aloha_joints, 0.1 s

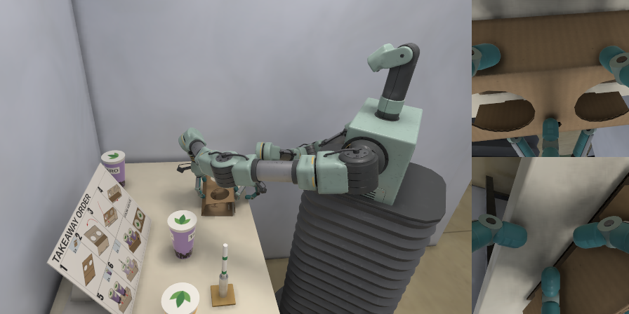R joints 37 12 -55 104 67 -116 68, 482 11 813, 30 19 -93, 78 51 36, 44, tips 0 -30 132, 26 15 132, -26 15 133. L joints 74 14 -82 50 126 -103 -143, 586 81 868, -20 -24 -95, 87 -49 -6, 96, tips 0 56 147, 50 -27 146, -48 -28 147. Torso joints 402. Base. Camera -7 986 1677, 40 -75 -52, -87 -50 5
[1.298, 0.245, -1.425, 0.879, 2.198, -1.794, -2.488, 0.68, 0.000, 0.056, 0.147, 0.050, -0.027, 0.146, -0.048, -0.028, 0.147, 0.653, 0.202, -0.968, 1.807, 1.177, -2.027, 1.181, 0.31, 0.000, -0.030, 0.132, 0.026, 0.015, 0.132, -0.026, 0.015, 0.133, 0.402, 0.000, 0.000, 0.000]

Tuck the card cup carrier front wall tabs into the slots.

[1.295, 0.245, -1.426, 0.887, 2.196, -1.787, -2.481, 0.57, 0.000, 0.055, 0.147, 0.042, -0.029, 0.147, -0.048, -0.028, 0.147, 0.656, 0.200, -0.967, 1.802, 1.175, -2.026, 1.182, 0.33, 0.000, -0.030, 0.132, 0.027, 0.019, 0.133, -0.026, 0.017, 0.133, 0.402, 0.000, 0.000, 0.000]
